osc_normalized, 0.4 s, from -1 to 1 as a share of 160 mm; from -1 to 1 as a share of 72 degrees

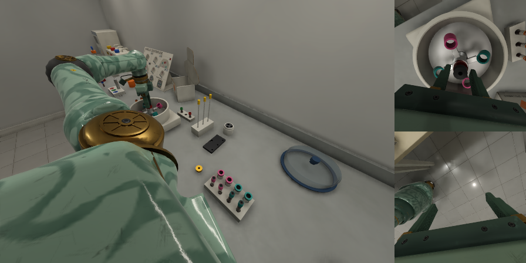R 198 -677 197, 0 0 -100, 0 -100 0, 110. L 147 763 148, 1 0 -100, 30 95 0, 42. Base. Head 65 43. Camera 122 75 528, 31 66 -68, 91 -42 0

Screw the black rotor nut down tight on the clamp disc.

[0.000, 0.000, 0.000, 0.000, 0.000, 0.000, -1.00, -0.001, 0.004, -0.001, -0.002, -0.004, 0.009, 0.56, 0.000, 0.000, 0.000, 0.000, 0.000]
